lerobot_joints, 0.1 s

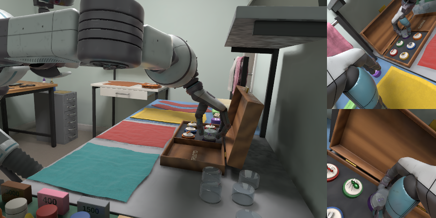R joints 131 29 -102 104 55 -78 91, 804 -4 833, 0 0 -100, 99 -17 0, 42, tips 21 26 153, 30 87 155, 5 88 155. L joints 103 77 -52 112 95 -69 -6, 678 376 967, 0 0 -100, -77 64 0, 119, tips 22 14 152, 30 -130 154, 6 -130 154. Torso joints 292. Camera 648 -844 1096, -3 98 -22, 100 5 6
{"right_j1.pos": 131.3, "right_j2.pos": 29.0, "right_j3.pos": -102.4, "right_j4.pos": 103.7, "right_j5.pos": 54.8, "right_j6.pos": -77.7, "right_j7.pos": 91.2, "right_grip.pos": 35, "right_thumb_x.pos": 20.7, "right_thumb_y.pos": 25.6, "right_thumb_z.pos": 153.4, "right_index_x.pos": 30.3, "right_index_y.pos": 87.3, "right_index_z.pos": 155.1, "right_middle_x.pos": 4.7, "right_middle_y.pos": 88.1, "right_middle_z.pos": 154.7, "left_j1.pos": 102.7, "left_j2.pos": 77.0, "left_j3.pos": -52.3, "left_j4.pos": 112.3, "left_j5.pos": 94.9, "left_j6.pos": -69.2, "left_j7.pos": -6.4, "left_grip.pos": 100, "left_thumb_x.pos": 21.6, "left_thumb_y.pos": 13.5, "left_thumb_z.pos": 151.9, "left_index_x.pos": 29.9, "left_index_y.pos": -129.7, "left_index_z.pos": 153.6, "left_middle_x.pos": 5.8, "left_middle_y.pos": -130.2, "left_middle_z.pos": 154.5, "t1.pos": 291.8}

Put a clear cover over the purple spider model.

{"right_j1.pos": 131.1, "right_j2.pos": 29.0, "right_j3.pos": -102.4, "right_j4.pos": 103.6, "right_j5.pos": 54.6, "right_j6.pos": -77.6, "right_j7.pos": 91.2, "right_grip.pos": 33, "right_thumb_x.pos": 20.6, "right_thumb_y.pos": 24.6, "right_thumb_z.pos": 153.4, "right_index_x.pos": 30.3, "right_index_y.pos": 86.3, "right_index_z.pos": 155.1, "right_middle_x.pos": 4.7, "right_middle_y.pos": 87.0, "right_middle_z.pos": 154.7, "left_j1.pos": 102.7, "left_j2.pos": 77.0, "left_j3.pos": -52.3, "left_j4.pos": 112.2, "left_j5.pos": 94.9, "left_j6.pos": -69.2, "left_j7.pos": -6.4, "left_grip.pos": 100, "left_thumb_x.pos": 21.6, "left_thumb_y.pos": 13.5, "left_thumb_z.pos": 151.9, "left_index_x.pos": 29.9, "left_index_y.pos": -129.7, "left_index_z.pos": 153.6, "left_middle_x.pos": 5.8, "left_middle_y.pos": -130.2, "left_middle_z.pos": 154.5, "t1.pos": 291.8}
